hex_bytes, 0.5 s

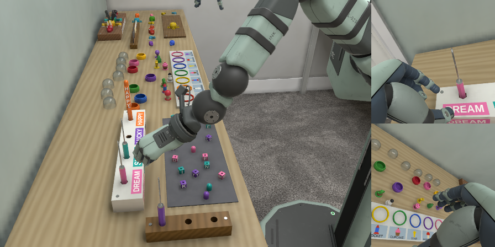R 83 269 1216, 0 100 0, -89 0 46, 81, tips 13 -10 103, 18 89 104, 3 90 105, -11 90 102. L -94 460 576, -30 86 41, 83 2 56, 16, tips 13 -20 104, 13 -59 106, 6 -37 62, -8 -34 55. Base. Camera 600, -1 54 84, 100 1 0

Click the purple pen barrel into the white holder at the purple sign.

8018008008008008000008008008008008008008008008008008008003369575E27FC8057D7CE5800800800800800800800800800800800800800800800
